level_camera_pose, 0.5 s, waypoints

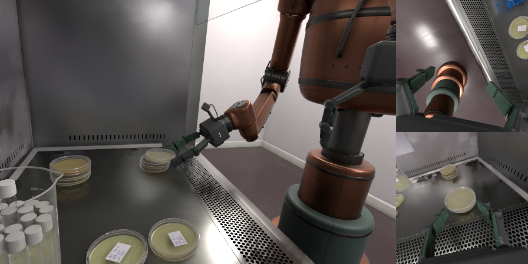R -50 264 649, -80 53 -27, -32 0 95, 85. L 316 111 354, 0 100 0, -92 0 39, 138. Camera 1084, 3 27 96, 99 -10 0
R488566412420553473468500595085 L579528338500600500408500539138

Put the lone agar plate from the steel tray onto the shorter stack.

R483565411420553472467500595085
